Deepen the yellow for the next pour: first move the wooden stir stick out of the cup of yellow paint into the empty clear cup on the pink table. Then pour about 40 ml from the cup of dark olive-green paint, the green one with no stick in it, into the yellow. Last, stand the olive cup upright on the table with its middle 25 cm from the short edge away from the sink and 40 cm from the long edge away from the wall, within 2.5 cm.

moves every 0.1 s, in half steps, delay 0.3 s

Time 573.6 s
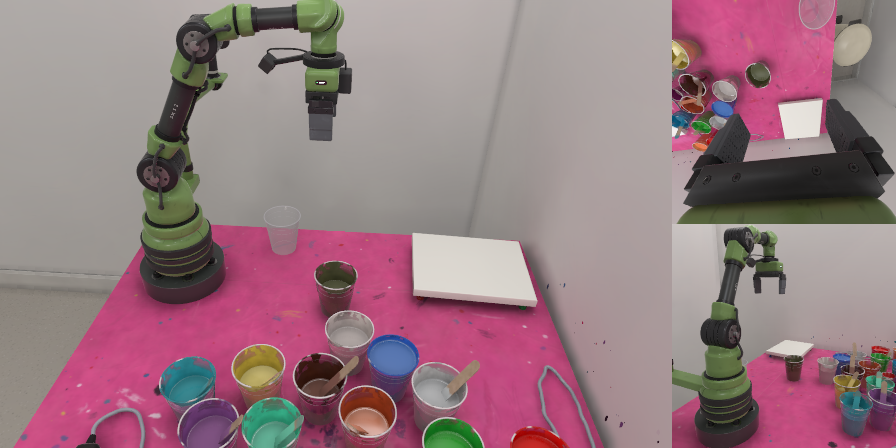C535 R495590454500600500506500600094

hold
R499504492500502500500
R496510479500504500492
R490524453500510500500
R484538425500516497494
R479550402500522497500
R475556391500524497493
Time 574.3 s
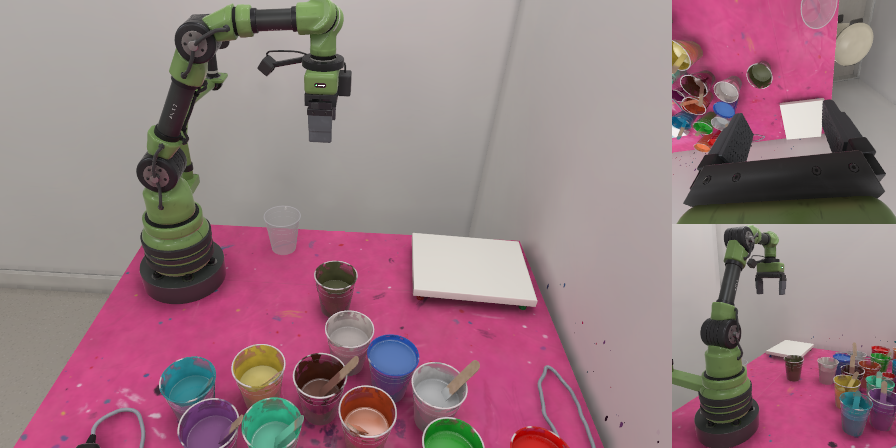C535 R495592451500600500508500600086

R474558385498526499500
R473558382497526498494
R475558381497526498500
R475558381497526498494
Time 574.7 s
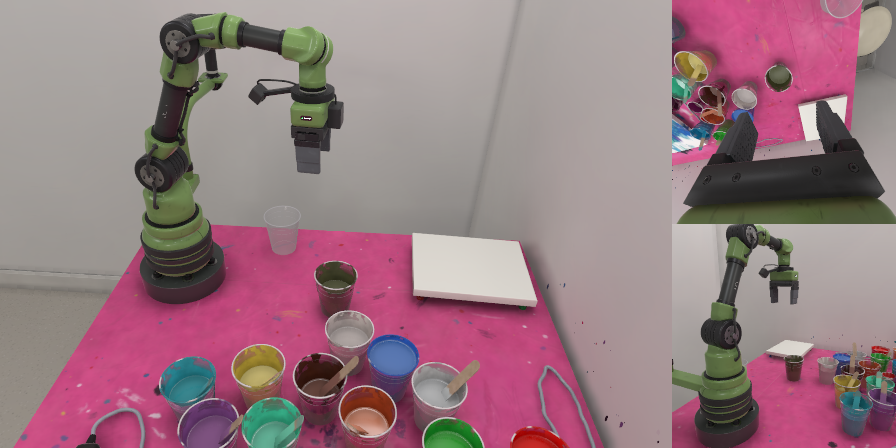C535 R491601433502600500522499598073

R475560381497526498500
R472560381497526498493
R473562382498526499500
R473564382498524499494
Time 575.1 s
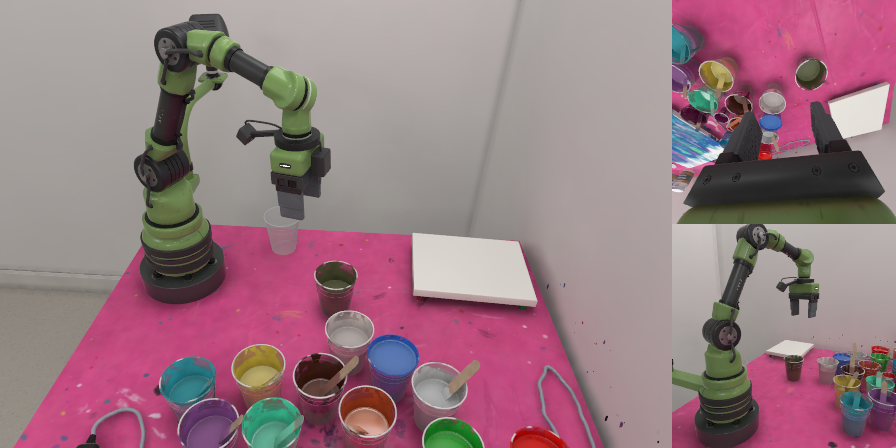C535 R486611412503600499537500593061

R475570386498526499500
R476576389497526498494
R478580396497526498500
R479582404497524498500
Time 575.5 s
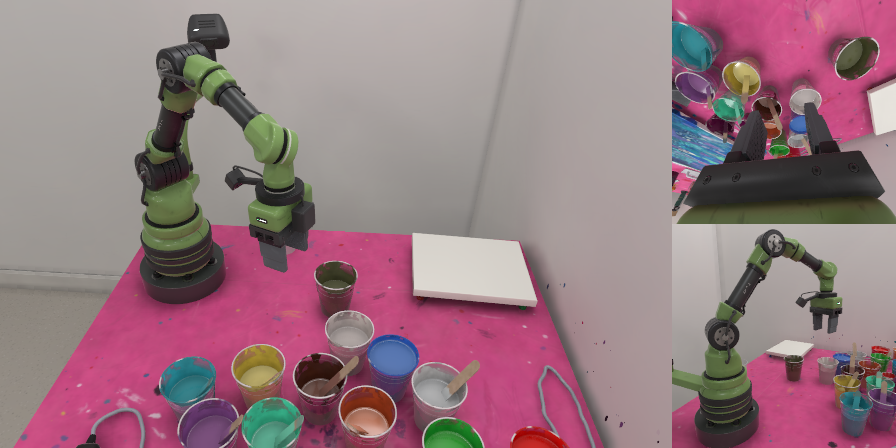C535 R481622392504600498551500586048

R483572422497520498500
R489556444497516498500
R495536466
R498518483498504499497
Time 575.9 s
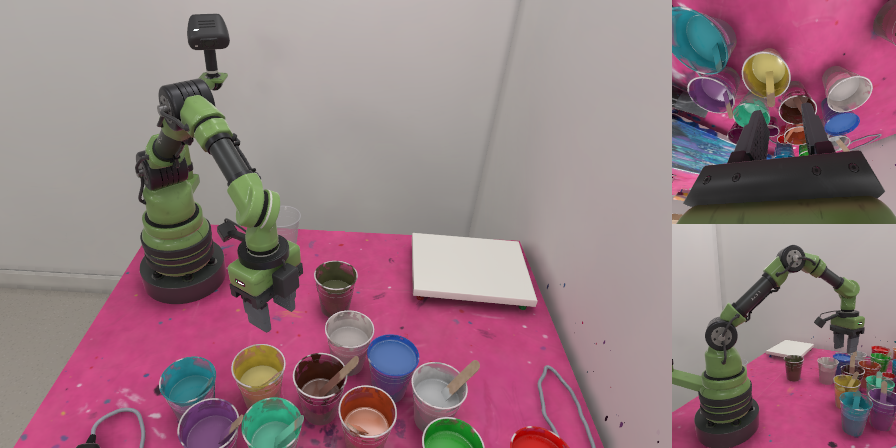C535 R477636376505600497563499578042

hold
hold
hold
hold
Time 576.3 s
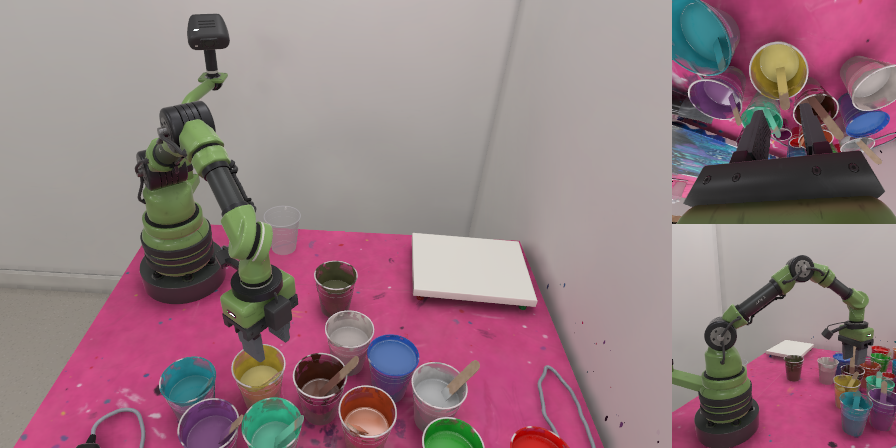C535 R476641371506600495566500575039

hold
R504506498
R506514495500500500497
R513528490500498500500
R515540486
R515548486500496500500
R512548491
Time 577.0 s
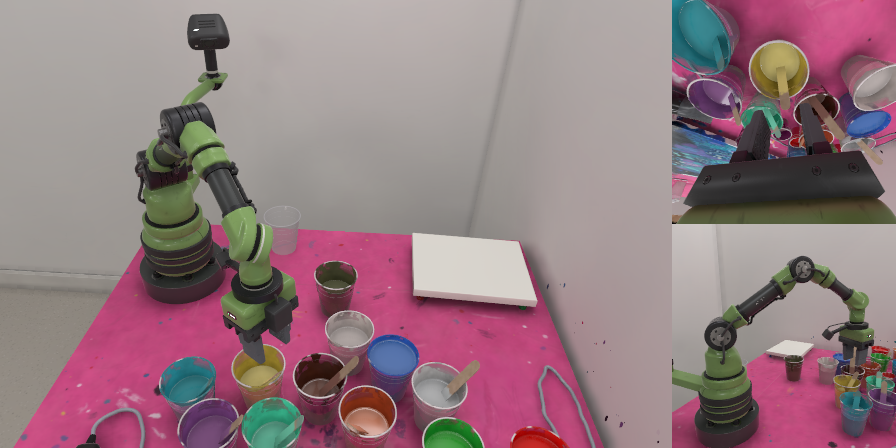C535 R477642371506600495566500575036

R506544495
R504538498
R501530498
R501520498
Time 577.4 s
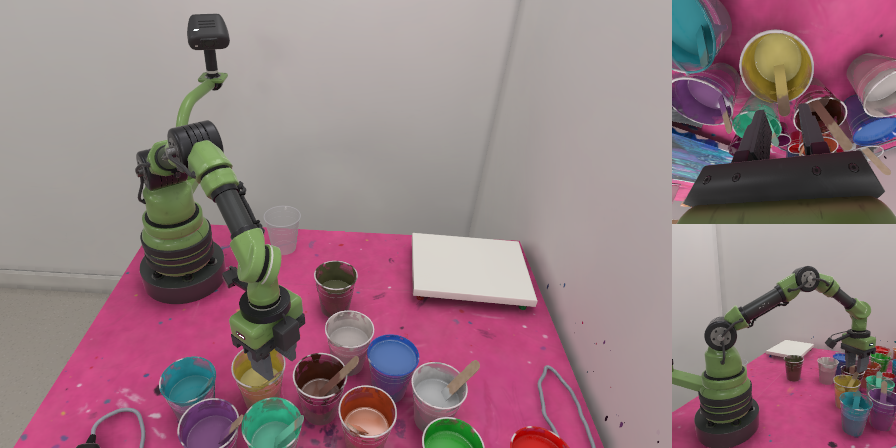C535 R480650369506600496564500577036

R500512500
R500506500
hold
hold
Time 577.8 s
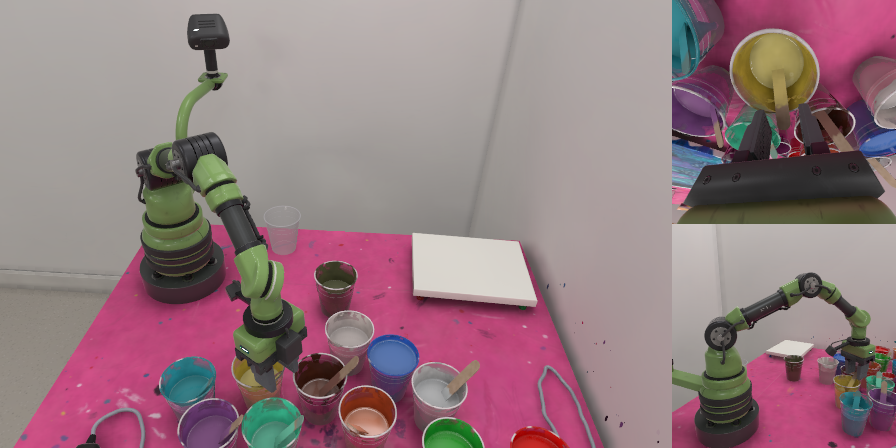C535 R480655368506600496564500577036

R500500500500500500493
hold
R500500500500500500493
hold
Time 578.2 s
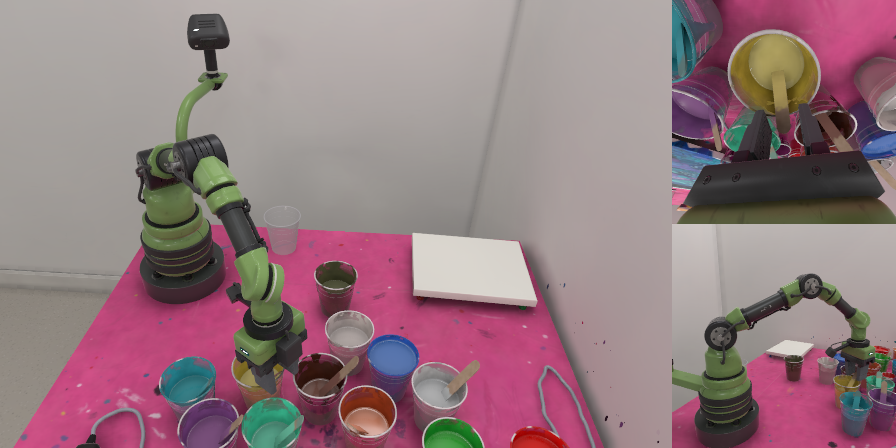C535 R480656368506600496564500577036

R500500500500500500493
hold
R500500500500500500494
hold
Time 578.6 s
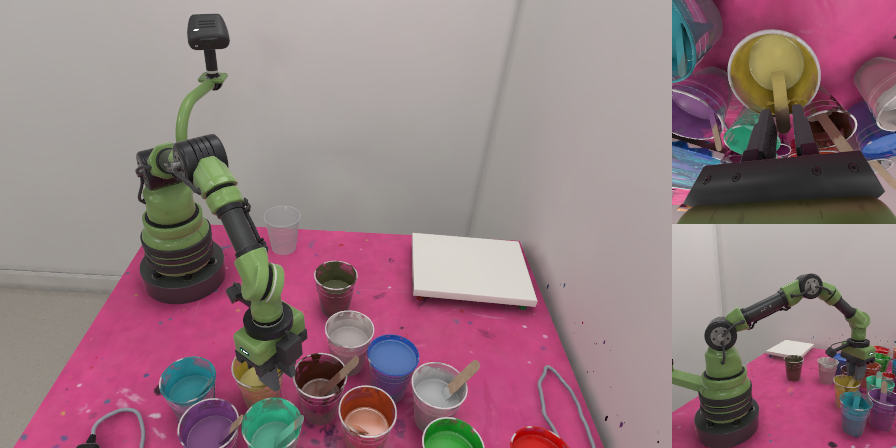C535 R480656368506600496564500577016

R500500500500500500494
hold
hold
hold
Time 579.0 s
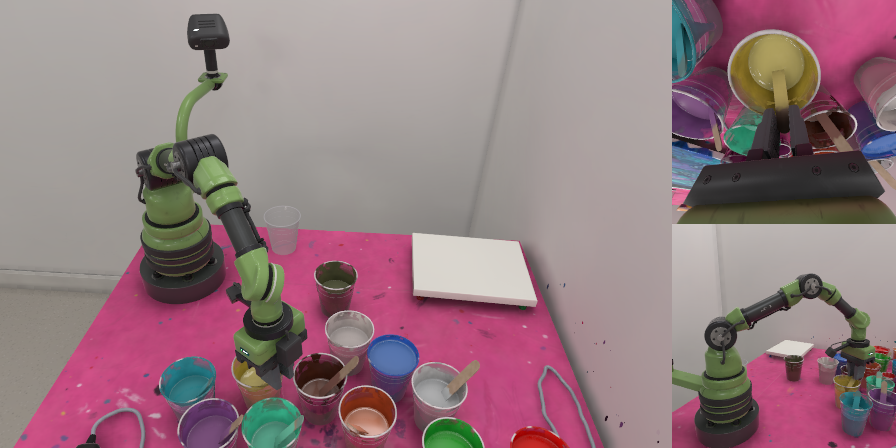C535 R480656368506600496564500577015

R500490500
R500474500
R498446499
R500422500
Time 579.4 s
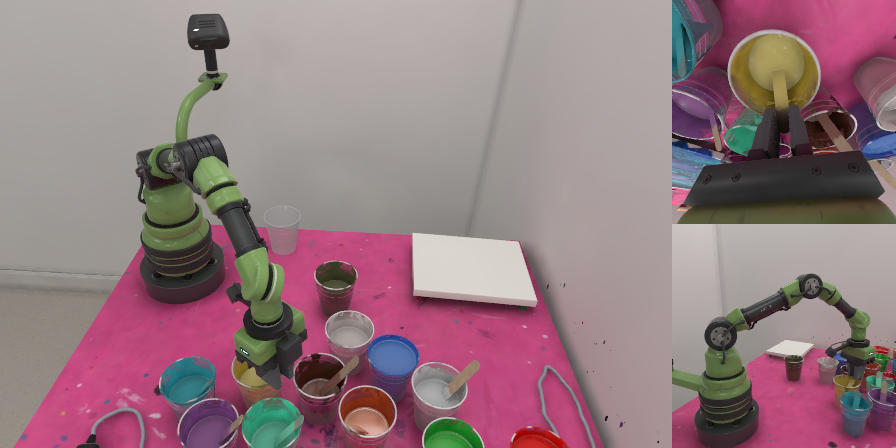C535 R480655368506600496564500577015

R500402500
R500392503500502500500
R500386513
R500386530498504499500
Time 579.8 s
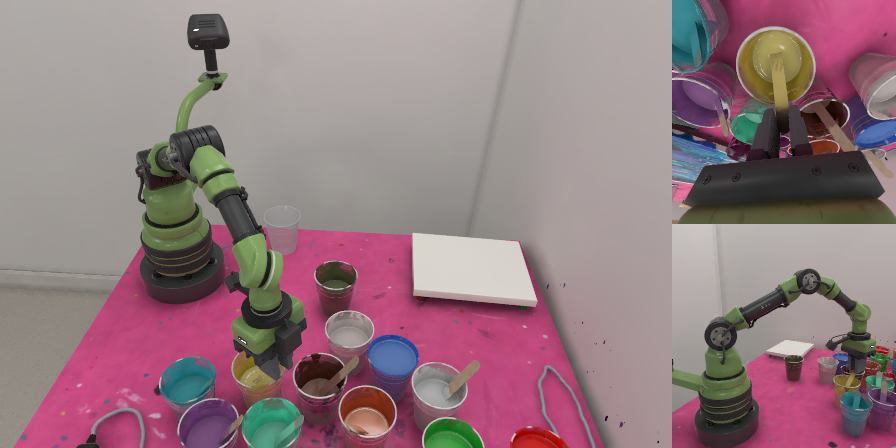C535 R480646368506600495564500577015

R500402560497504498500
R498426589497506498500
R499460612497506498500
R497484623
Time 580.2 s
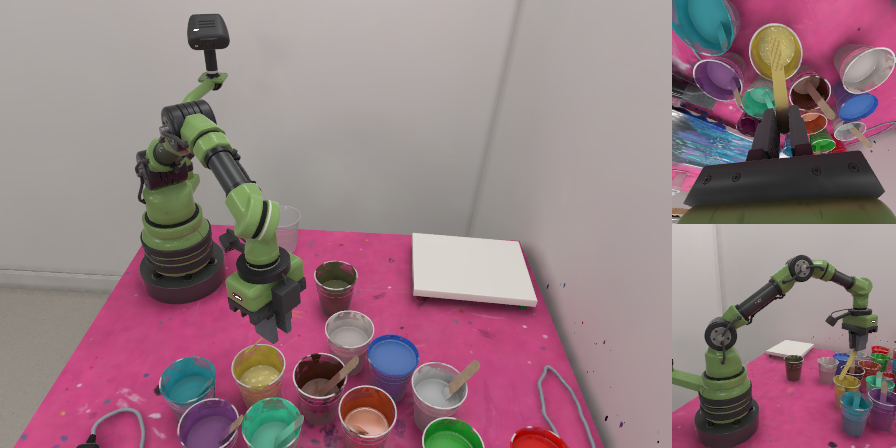C535 R480626371506600494566500576015

R497498628500504497500
R497502630500504497500
R497504630500504497500
R497506630500504497500
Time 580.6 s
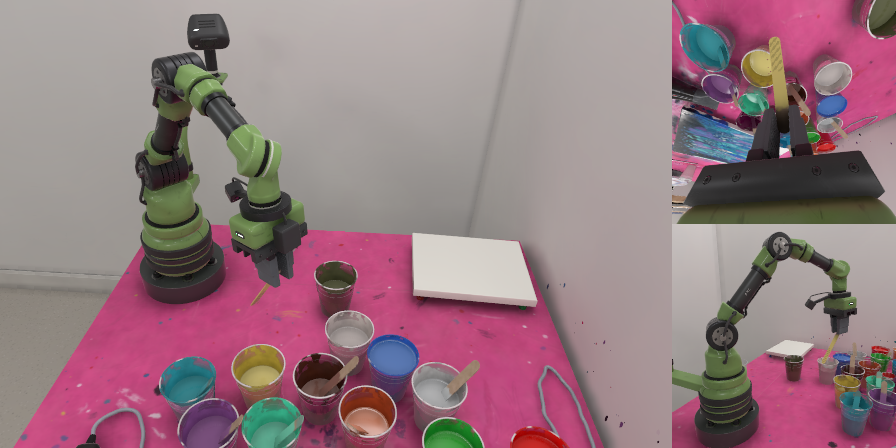C535 R480619390508599492568501573015

R496506632501504498500
R496506632500504497500
R497506630500504497500
R497506630500504497500
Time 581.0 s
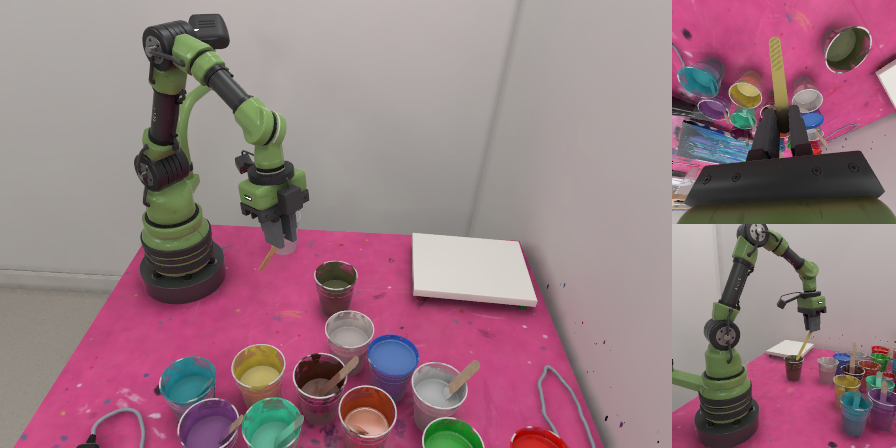C535 R479619412509599490570501572015

R497504630501504498500
R497504630501504498500
R497508630500504497500
R497512630500504497500
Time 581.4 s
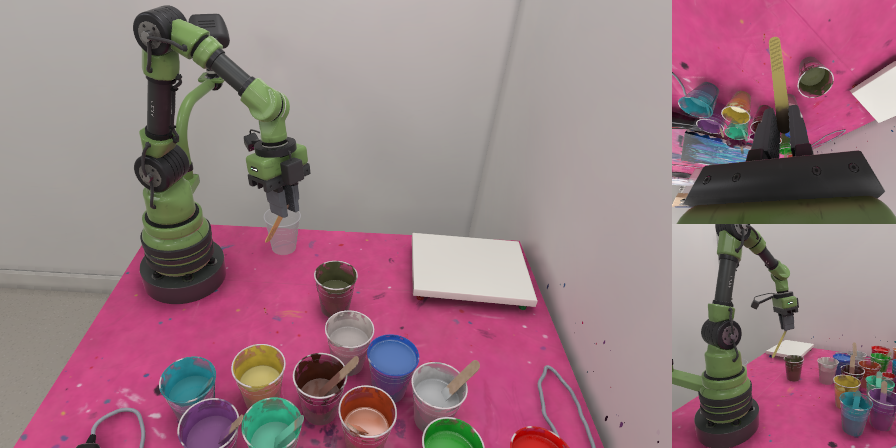C535 R479620438511599488572501570015

R496522625500504497500
R496528615501504498500
R497530588501504498500
R498526559
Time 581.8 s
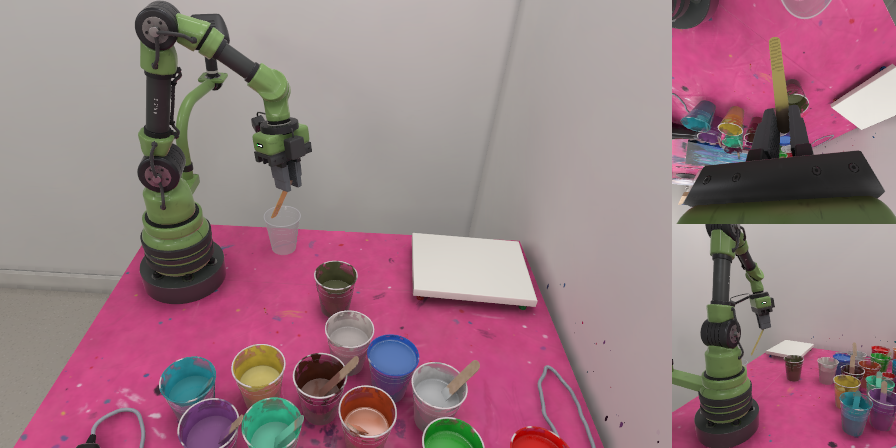C535 R479621457512598486573501568015

R499516532
hold
hold
R502502501
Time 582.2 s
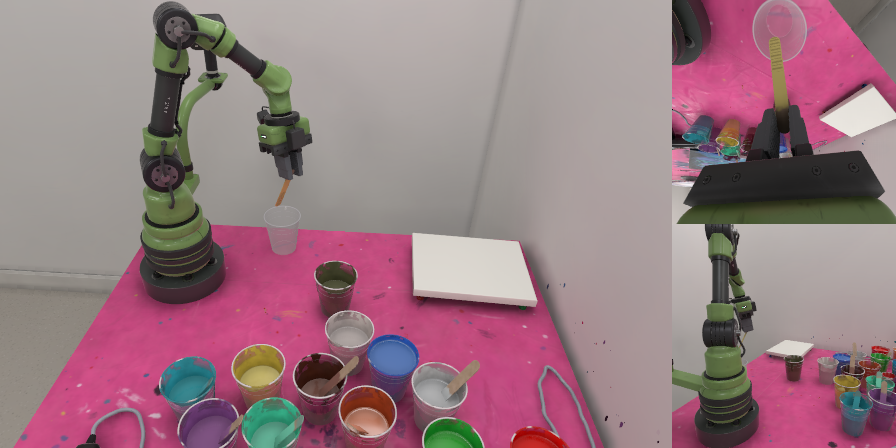C535 R478625472512598486575500567015

hold
hold
hold
hold
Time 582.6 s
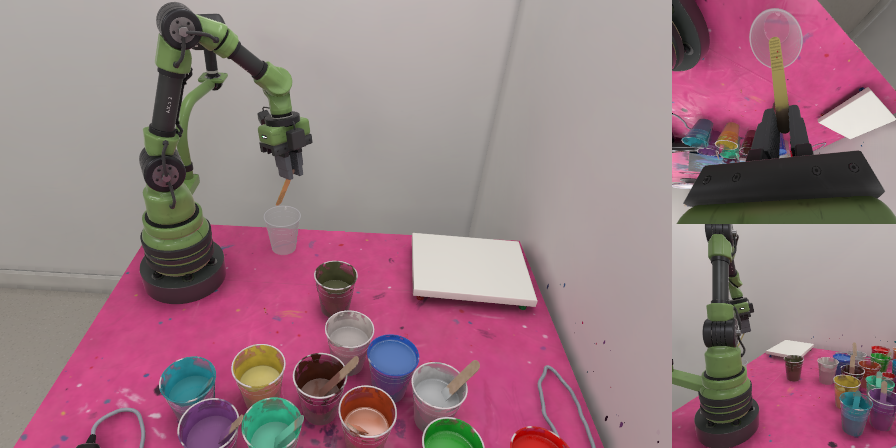C535 R478626473512598487575500567015

hold
R499510502
R499524502
R497548500
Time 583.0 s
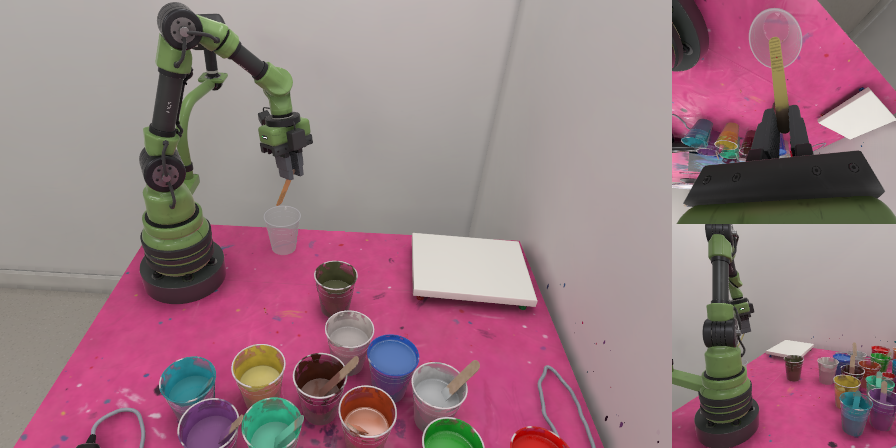C535 R478626473512598487575500567015

R497568500
R498582503
R498586503
R498576503
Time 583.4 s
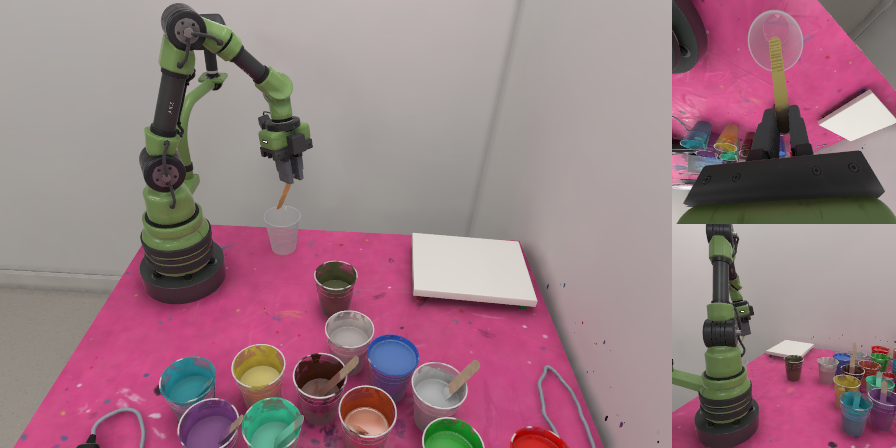C535 R478631473512598486575500567015

R497562500
R499548502
R499540502
R500530500
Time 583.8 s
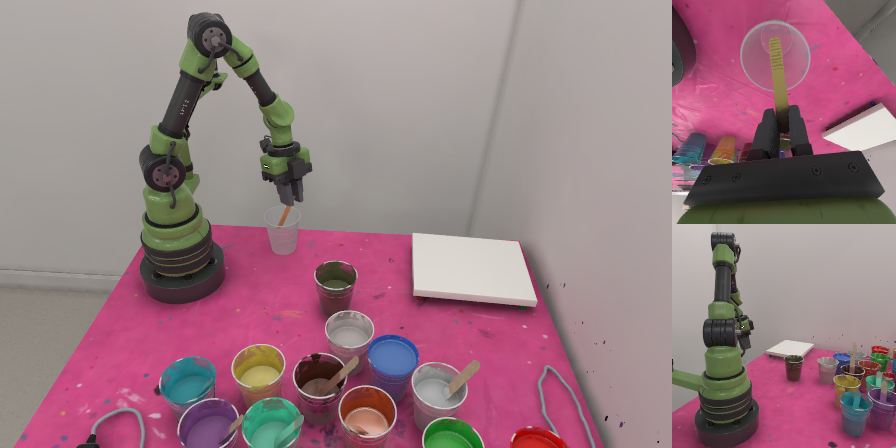C535 R478647473512598486575500567015

R500520500
R500512500
R500506500500500500523
hold
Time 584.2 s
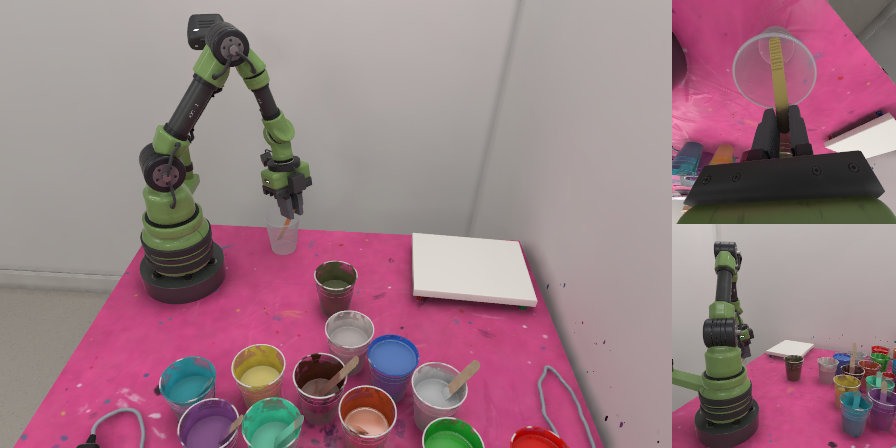C535 R478653473512598487575500567015

hold
hold
hold
hold
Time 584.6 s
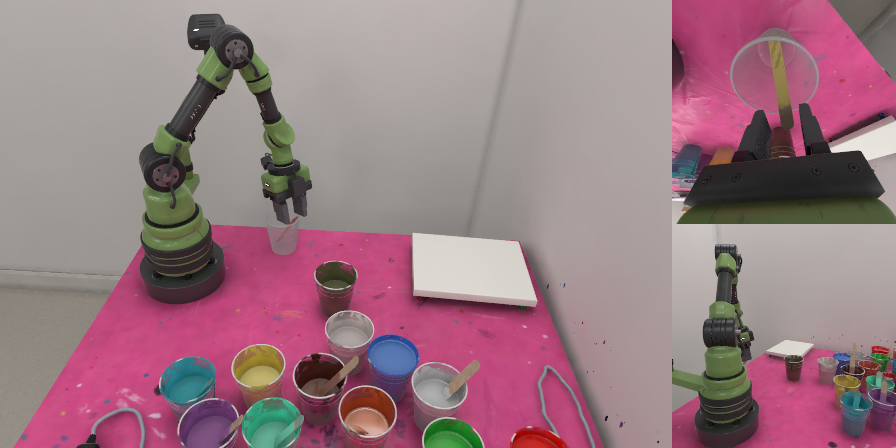C535 R478654473512598487575500567038

hold
hold
hold
R500492500
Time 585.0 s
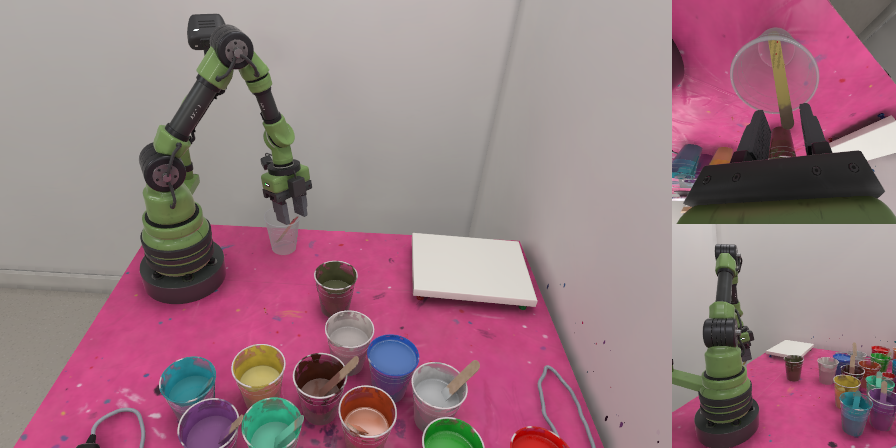C535 R478654473512598487575500567038

R500482500
R500466500499498502500
R500454500498496506503
R498452499498490513500
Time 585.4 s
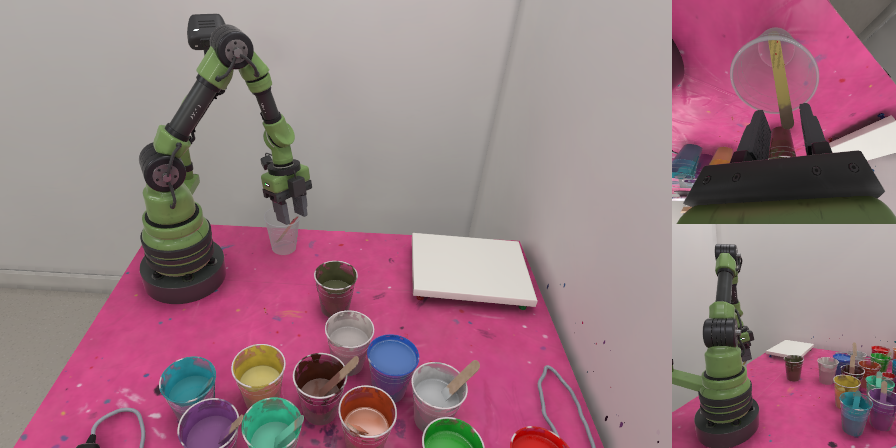C535 R478653473512598487575500567038

R498456499497484518504
R498460496498478523500
R499462494497474528504
R500464493496472532500
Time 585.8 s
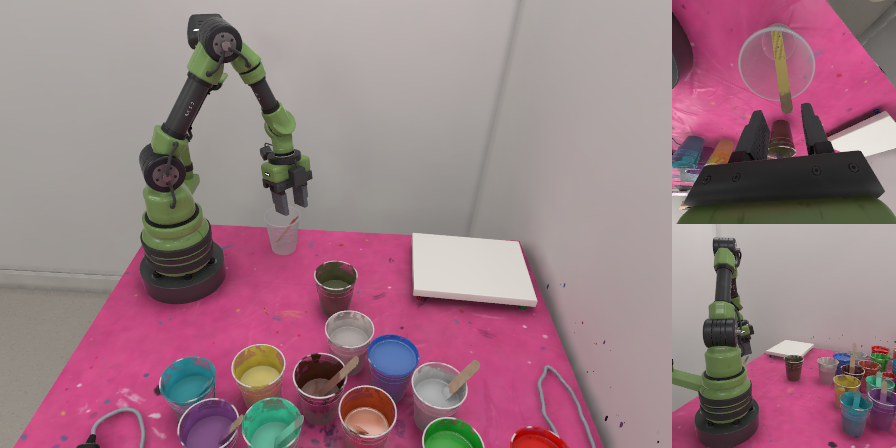C535 R477645473508599486572504569046

R503470490495470534504
R505478486494468535500
R508484483494468535504
R515490476495468536500
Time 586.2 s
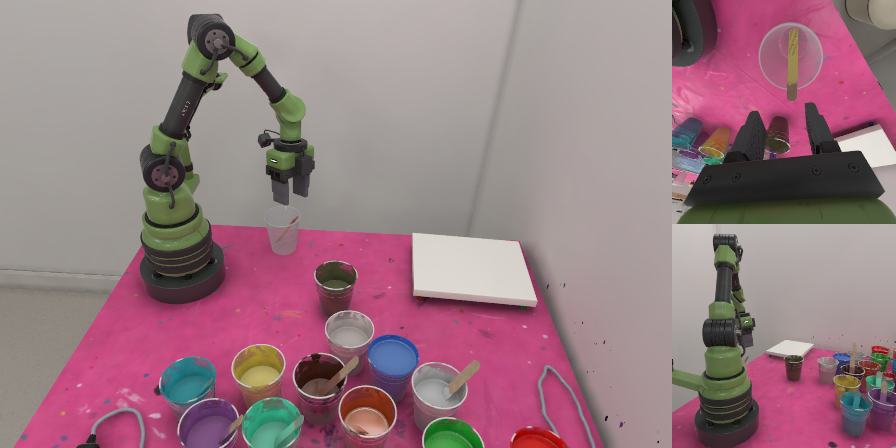C535 R477639472494599484559516579054

R521496468496468535504
R526498462496468535500
R527500460495468534504
R529498462494468535500
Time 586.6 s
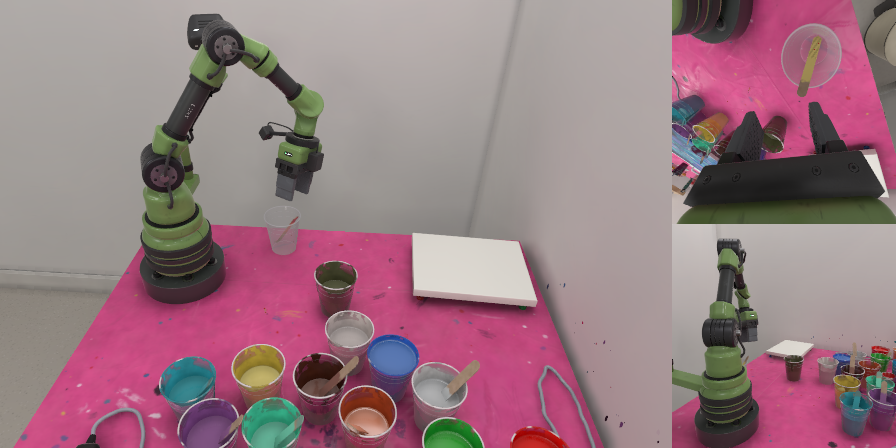C535 R479636469477595478538529588062

R529498462494468535504
R529498462494468535500
R527498460495468534505
R527498460495468534500
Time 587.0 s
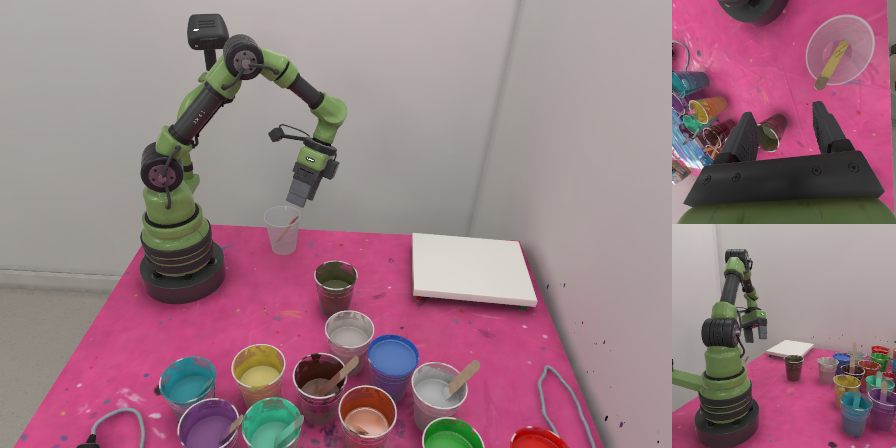C535 R484636462462588470513537592070

R527496460495468534504
R529496462494468535500
R530496463494466535504
R530496463496466535500
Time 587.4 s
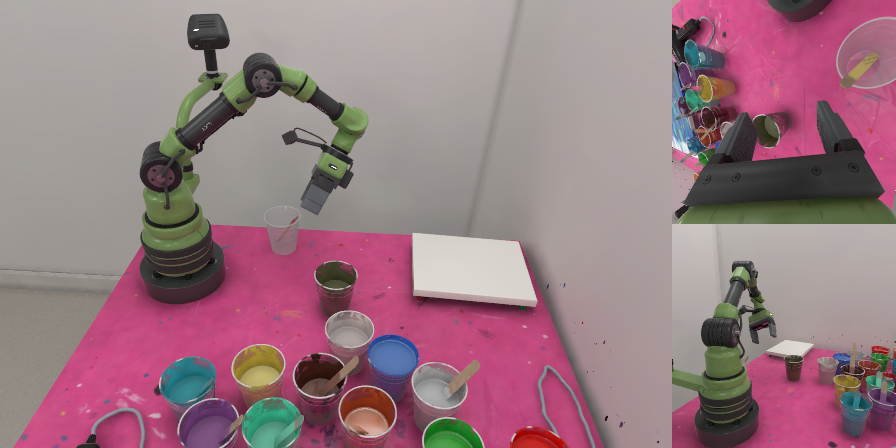C535 R489635455452577459487540591079

R529496462496468535504
R529496462495468534500
R530498463494468535504
R529498464494468535500
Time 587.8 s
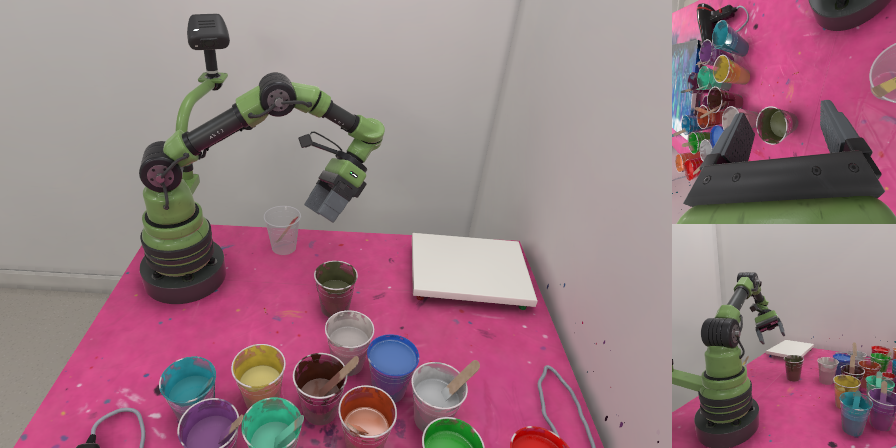C535 R494634449446565447461537584086

R528498466495468536504
R524502471496468535500
R522508474496466535500
R518516479494466535500
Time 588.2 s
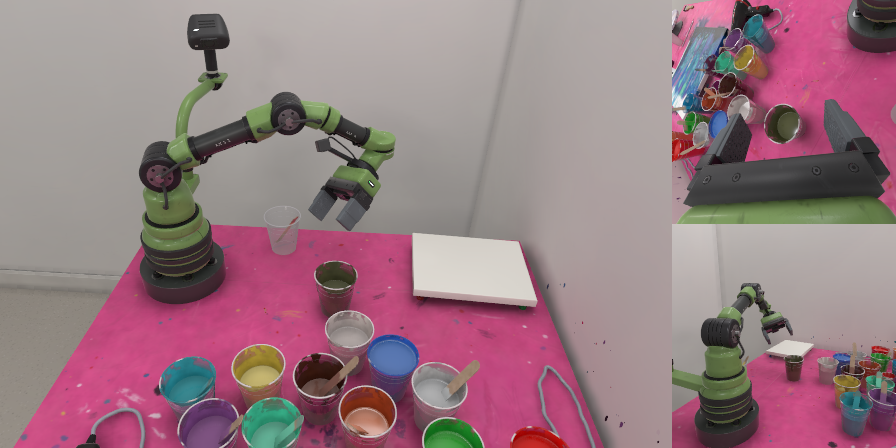C535 R499634442445551434439529574094

R516522482494466535500
R512528487495468534500
R510532490496472532500
R508530493496478525500
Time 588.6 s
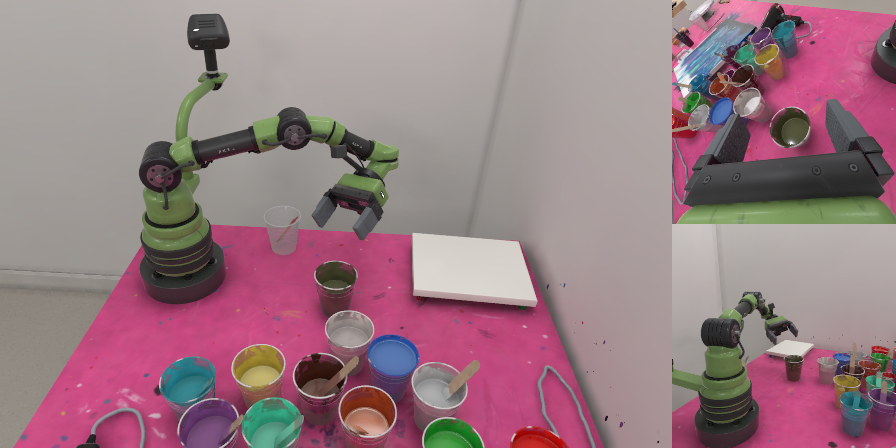C535 R503636438449538422421516559094

R504524495497484518500
hold
hold
hold
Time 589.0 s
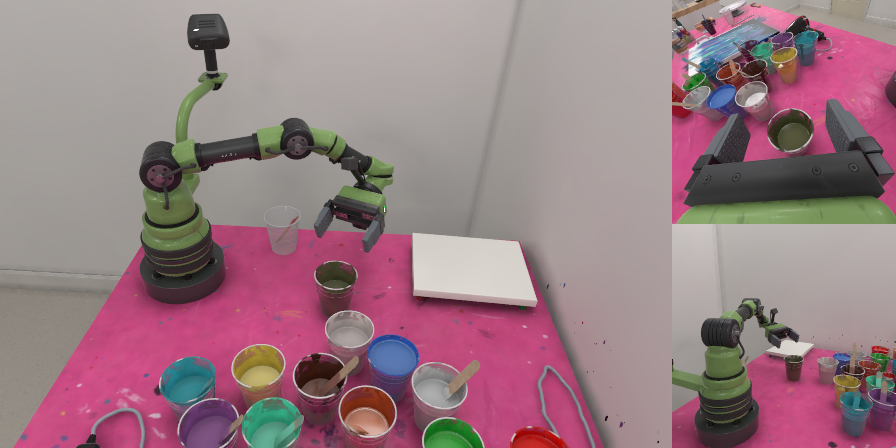C535 R504641436457527414411502546094

R502500501
hold
hold
hold
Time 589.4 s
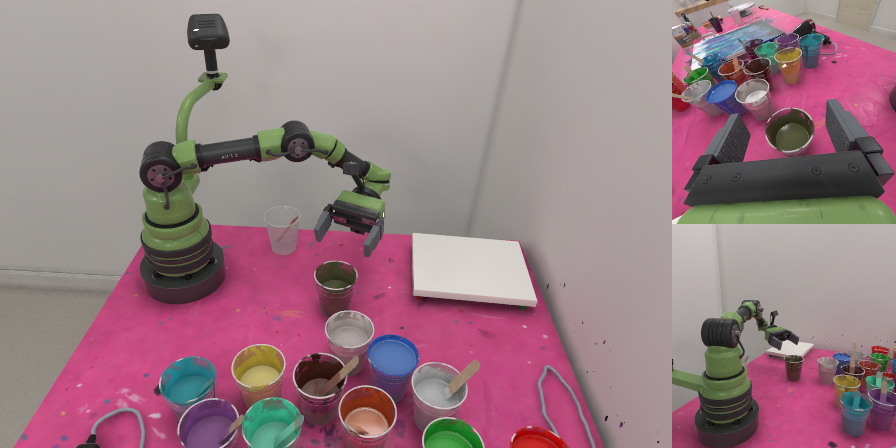C535 R504642436458526413410500543094

R498508499
R498520499
R498542496
R499560494
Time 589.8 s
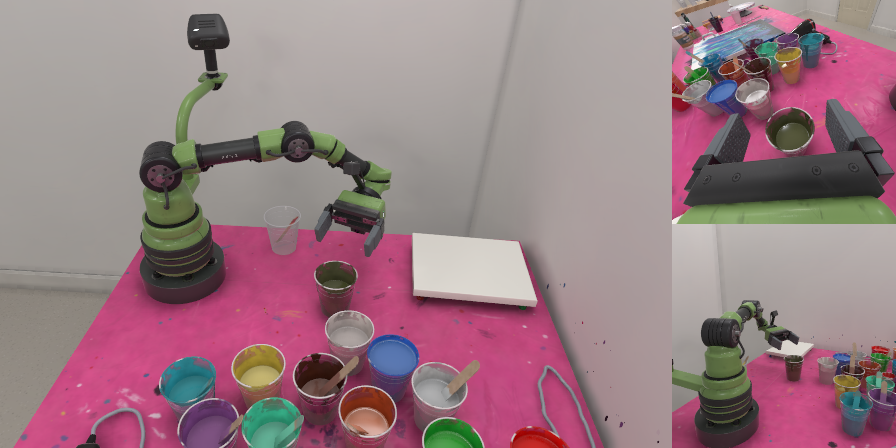C535 R505642436458526413410500543094

R498574493
R497582490
R495582486
R493578482
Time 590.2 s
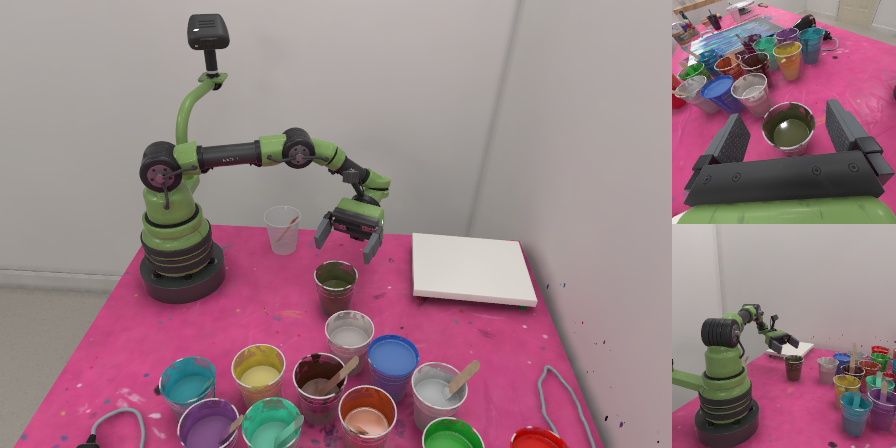C535 R504649435458526413410500543094

R490564477
R489548472
R489530474
R491518478
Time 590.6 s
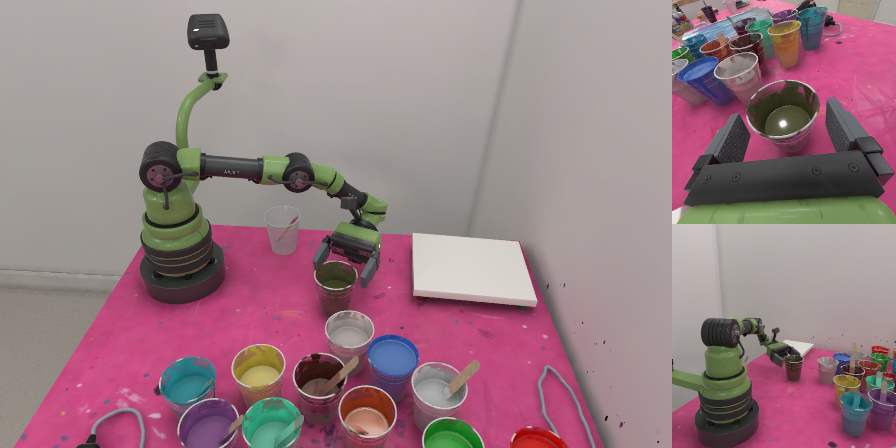C535 R503663433458526413410500543094

R494510488
hold
hold
hold
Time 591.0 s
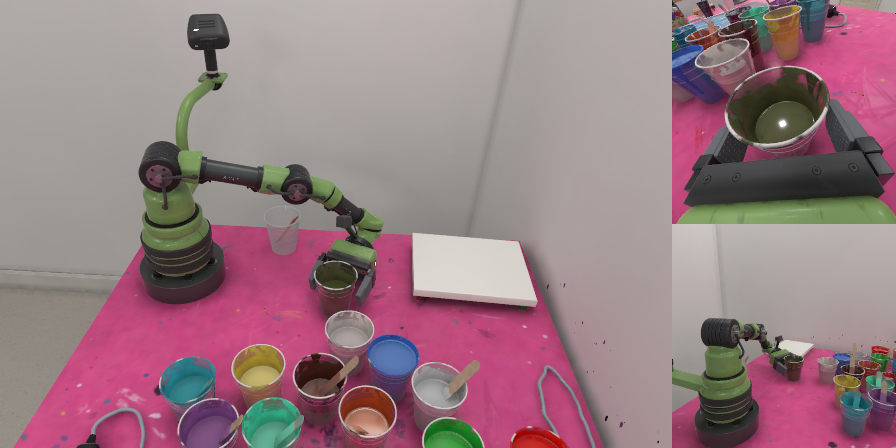C535 R501669428458526413410500543094

R500500500500500500460
R500500500500500500460
R500500500500500500460
R498500499500500500490
